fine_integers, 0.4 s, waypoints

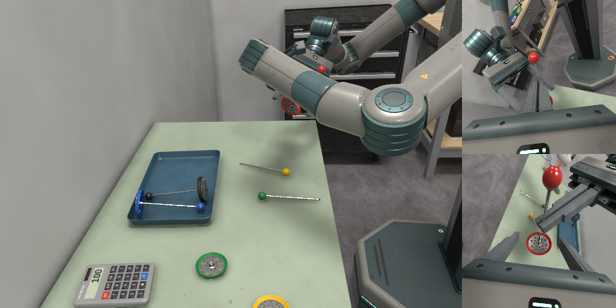R 552 119 150, 32 67 -67, 85 12 52, 105. L 521 133 202, -41 -71 -57, -51 70 -50, 4. Camera 508 1147 609, 20 -83 -52, -98 -19 -7
55164,11884,14977,-15987,-22348,-11987,10493,52100,13263,20247,4586,-23047,9236,352

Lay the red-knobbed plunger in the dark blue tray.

53768,8961,17858,-15971,-22342,-12014,10493,53546,14937,21745,4607,-23487,9149,0
